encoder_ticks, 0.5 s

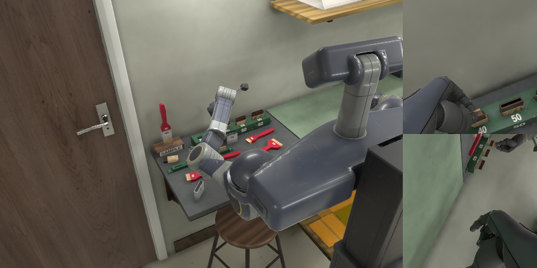R joints 106 59 -80 85 111 -38 -133, 487 -572 137, 78 -52 -35, 55 84 -1, 49, tips 15 3 124, 15 90 126, 6 44 74, -10 41 66, -21 39 60. L joints -3 71 -54 45 32 -61 52, 711 -42 101, 6 -27 -96, -99 -9 -4, 0, tips 15 -40 124, 16 -55 125, 6 -44 66, -10 -42 58, -21 -41 53. Torso joints 521. Base. Camera -401 527 959, 74 -30 -60, -42 -90 -7
3256,2721,1136,3020,3310,1618,530,49,15,3,124,15,90,126,6,44,74,-10,41,66,-21,39,60,2017,2853,1436,2561,2413,1352,2638,0,15,-40,124,16,-55,125,6,-44,66,-10,-42,58,-21,-41,53,521,0,0,2048

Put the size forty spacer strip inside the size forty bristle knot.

3256,2722,1136,3020,3310,1618,531,49,14,3,124,15,90,126,6,44,75,-10,41,65,-21,39,60,2017,2849,1434,2562,2407,1354,2646,0,16,-46,122,17,-49,123,6,-44,66,-10,-42,58,-22,-42,52,521,0,0,2048
